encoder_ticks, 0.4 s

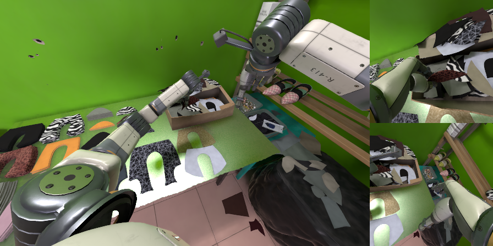R joints 104 9 -79 80 -113 93 -111, 511 43 326, 0 0 -100, 100 0 0, 96, tips 15 -12 123, 21 106 124, 4 106 125, -13 107 122, -28 104 102. L joints 55 32 -38 77 17 -100 87, 576 303 138, 15 -11 -98, -37 -93 5, 0, tips 15 -37 126, 24 -50 126, 7 -52 127, -10 -41 61, -22 -40 55. Torso joints 498. Camera 109 39 568, 59 33 -74, 49 -87 0
3235,2149,1151,2961,759,3108,780,96,15,-12,123,21,106,124,4,106,125,-13,107,122,-28,104,102,2673,2415,1619,2923,2239,915,3036,0,15,-37,126,24,-50,126,7,-52,127,-10,-41,61,-22,-40,55,498

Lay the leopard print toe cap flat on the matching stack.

3236,2148,1151,2961,759,3108,781,96,15,-12,123,21,106,124,4,106,125,-13,107,122,-28,104,102,2668,2470,1653,2981,2269,883,3006,0,15,-47,123,23,-46,124,6,-47,124,-11,-41,60,-21,-40,56,498
